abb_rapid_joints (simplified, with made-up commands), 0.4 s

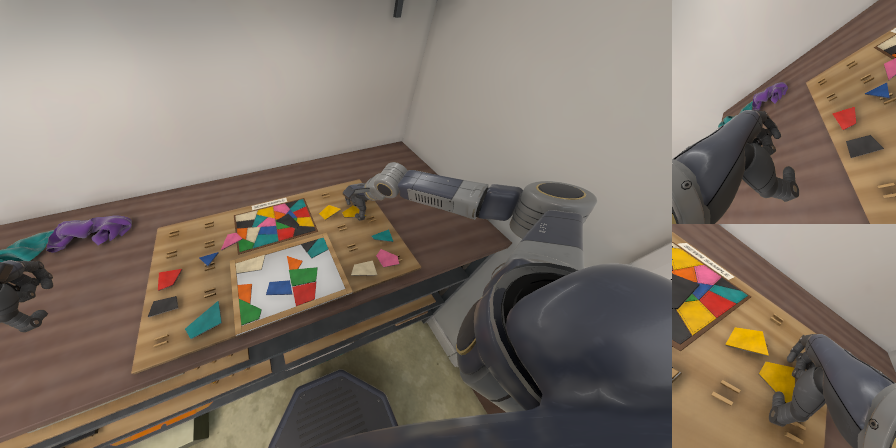R joints 56 80 -103 82 66 -40 36, 591 -260 859, -1 12 -99, 100 6 0, 33, tips 15 14 109, 15 80 110, 6 43 75, -10 40 66, -21 40 60. L joints 94 84 -77 110 72 -71 28, 433 417 1011, 0 0 -100, -98 -19 0, 31, tips 16 -15 107, 16 -78 108, 6 -44 74, -10 -40 66, -21 -39 59. Torso joints 559. Base. Camera 106 -26 1416, 61 -22 -76, -34 -94 0
T_ROB_R: MoveAbsJ [55.5,80.3,-103.0,82.4,66.4,-40.4,36.1], v10, fine, tool0;
T_ROB_R: g_MoveTo 32.5;
T_ROB_R: Set_thumb [15.3,14.1,108.7];
T_ROB_R: Set_index [15.5,80.0,109.9];
T_ROB_R: Set_middle [6.3,43.3,74.6];
T_ROB_R: Set_ring [-10.0,40.2,66.2];
T_ROB_R: Set_little [-21.3,39.5,59.7];
T_ROB_L: MoveAbsJ [93.7,84.4,-77.0,110.0,72.3,-70.9,27.6], v10, fine, tool0;
T_ROB_L: g_MoveTo 30.7;
T_ROB_L: Set_thumb [15.6,-15.5,107.4];
T_ROB_L: Set_index [15.7,-78.5,108.3];
T_ROB_L: Set_middle [6.2,-43.7,74.2];
T_ROB_L: Set_ring [-9.7,-40.1,66.1];
T_ROB_L: Set_little [-21.4,-39.0,59.3];
Set_torso [558.8];
Set_base [0.0,0.0,0.0];

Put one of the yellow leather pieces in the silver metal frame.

T_ROB_R: MoveAbsJ [55.5,79.4,-103.4,81.9,65.6,-39.8,36.2], v20, fine, tool0;
T_ROB_R: g_MoveTo 28.7;
T_ROB_R: Set_thumb [15.4,16.3,108.0];
T_ROB_R: Set_index [15.6,77.7,109.0];
T_ROB_R: Set_middle [6.3,43.3,73.6];
T_ROB_R: Set_ring [-10.0,40.2,65.2];
T_ROB_R: Set_little [-21.4,39.1,60.0];
T_ROB_L: g_MoveTo 30.8;
T_ROB_L: Set_thumb [14.8,-15.2,107.5];
T_ROB_L: Set_index [15.3,-78.4,108.3];
T_ROB_L: Set_middle [6.2,-43.8,73.7];
T_ROB_L: Set_ring [-9.7,-40.1,66.2];
T_ROB_L: Set_little [-21.2,-39.0,59.4];
